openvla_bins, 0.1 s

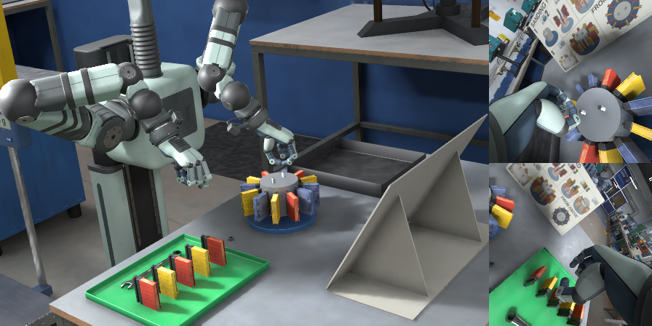R -106 53 1527, 11 92 36, 76 15 -63, 13, tips 14 21 90, 14 58 91, 5 36 62, -8 34 55. L 91 7 1726, 10 92 37, -98 4 18, 0, tips 15 -35 91, 16 -45 92, 6 -37 62, -9 -34 56. Base. Camera 784, -9 -92 -37

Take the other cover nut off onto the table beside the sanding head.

128 128 128 128 128 128 43 128 128 128 128 128 128 128 128 128 128 128 128 128 128 128 128 128 128 0 128 127 127 128 129 127 128 128 126 128 128 127 128 128 128
